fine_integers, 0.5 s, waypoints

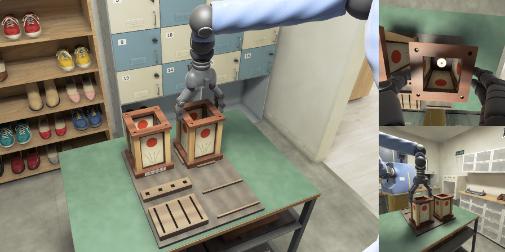R 834 -215 214, 0 0 -100, -18 -98 0, 138, tips 0 -81 176, 15 79 178, -15 79 179. Base. Camera 67 369 880, 65 -46 -61, -56 -83 2
83435,-21472,21438,31255,-2794,-71,13799,0,-8106,17627,1517,7945,17828,-1517,7940,17871,0,0,0

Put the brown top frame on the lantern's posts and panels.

83431,-21470,27173,31269,-2880,14,15230,0,-8909,17825,1517,9042,17818,-1517,9042,17859,-2,-4,1
